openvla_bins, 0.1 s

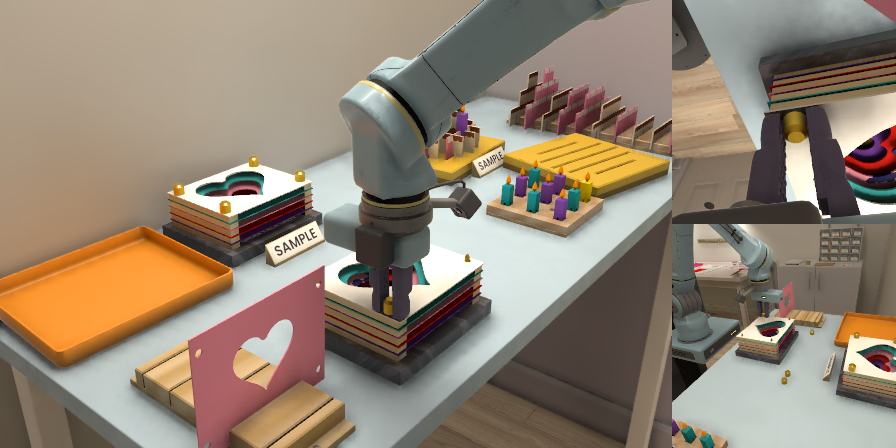R 60 79 726, 4 92 40, -75 -24 62, 14. Base. Camera 1264, -2 -91 -42

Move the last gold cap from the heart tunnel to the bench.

128 128 128 125 130 123 0 128 128 128
